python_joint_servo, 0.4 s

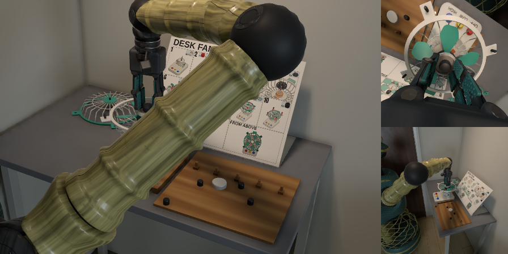R joints 150 42 42 112 -52 -78 47, 639 -226 1001, 0 -1 -100, 0 100 -1, 35. Torso joints 430. Camera -397 -619 1543, 84 22 -49, 28 -96 4
arm.servo_j([2.622, 0.729, 0.738, 1.947, -0.900, -1.357, 0.817])
arm.gripper.move(0.035)
torso.move(0.430)

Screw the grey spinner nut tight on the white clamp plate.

arm.servo_j([2.511, 0.802, 0.896, 1.945, -0.978, -1.450, -0.004])
